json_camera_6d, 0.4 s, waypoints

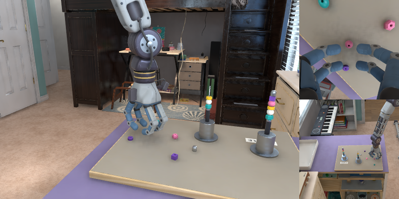R -14 91 699, 0 95 31, 68 23 -70, 26, tips 18 -21 131, 18 21 131, -18 20 130, -18 -20 131. Base. Camera 334, 0 -95 -30
{"arm": {"position": [-0.014, 0.091, 0.699], "rotation": [0.732, -0.206, 0.649, 0.681, 0.226, -0.696], "gripper": 0.026, "thumb": [0.018, -0.021, 0.131], "index": [0.018, 0.021, 0.131], "middle": [-0.018, 0.020, 0.130], "ring": [-0.018, -0.020, 0.131]}, "base": [0.000, 0.000, 0.000]}

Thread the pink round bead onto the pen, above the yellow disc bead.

{"arm": {"position": [-0.016, 0.113, 0.706], "rotation": [0.726, -0.207, 0.656, 0.687, 0.224, -0.691], "gripper": 0.026, "thumb": [0.018, -0.021, 0.131], "index": [0.018, 0.022, 0.131], "middle": [-0.018, 0.020, 0.130], "ring": [-0.018, -0.020, 0.130]}, "base": [0.000, 0.000, 0.000]}
